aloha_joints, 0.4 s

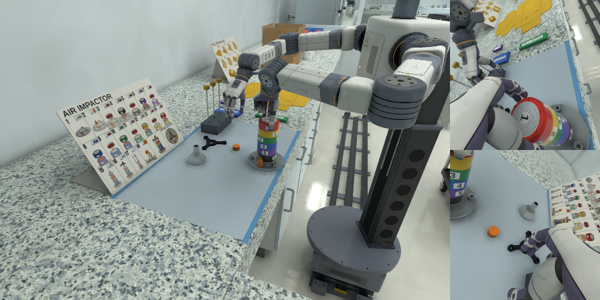R joints 81 29 -91 83 83 -47 0, 620 -29 114, 0 0 -100, 57 82 0, 63, tips 15 8 124, 23 85 125, 7 86 126, -10 40 66, -21 39 59. L joints 79 57 -82 103 110 -63 -46, 499 180 169, 0 0 -100, -8 100 0, 82, tips 15 2 124, 24 -95 125, 6 -95 125, -10 -40 61, -21 -39 55. Torso joints 696. Base. Camera 594 1094 567, 6 -87 -49, -100 -6 0
[1.383, 1.000, -1.423, 1.806, 1.915, -1.098, -0.799, 0.85, 0.015, 0.002, 0.124, 0.024, -0.095, 0.125, 0.006, -0.095, 0.125, -0.010, -0.040, 0.061, -0.021, -0.039, 0.055, 1.408, 0.506, -1.585, 1.454, 1.443, -0.814, -0.005, 0.66, 0.015, 0.008, 0.124, 0.023, 0.085, 0.125, 0.007, 0.086, 0.126, -0.010, 0.040, 0.066, -0.021, 0.039, 0.059, 0.696, 0.000, 0.000, 0.000]

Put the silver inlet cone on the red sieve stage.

[1.431, 0.961, -1.397, 1.742, 1.929, -1.158, -0.757, 0.85, 0.015, 0.002, 0.124, 0.024, -0.095, 0.125, 0.006, -0.096, 0.125, -0.010, -0.040, 0.064, -0.021, -0.039, 0.057, 1.407, 0.505, -1.585, 1.450, 1.445, -0.814, -0.009, 0.66, 0.015, 0.007, 0.124, 0.023, 0.085, 0.125, 0.007, 0.086, 0.126, -0.010, 0.040, 0.065, -0.021, 0.039, 0.059, 0.696, 0.000, 0.000, 0.000]
